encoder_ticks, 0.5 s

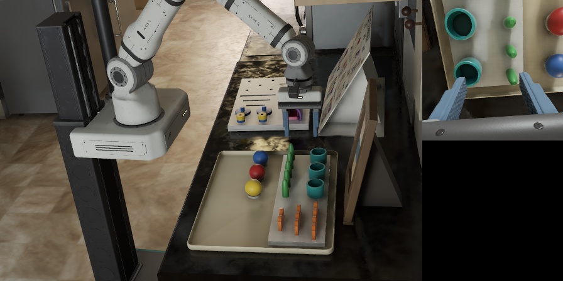R joints 16 33 94 -6 52 73, 608 -174 116, 0 -9 -100, -100 -8 1, 64. Torso joints 563. Base. Camera 871 -1664 939, -29 83 -48, 96 27 -11
2227,2428,3115,1977,2635,2881,64,563,0,0,2048

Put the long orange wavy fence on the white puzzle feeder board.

2334,2540,2929,1950,2681,2785,64,563,0,0,2048
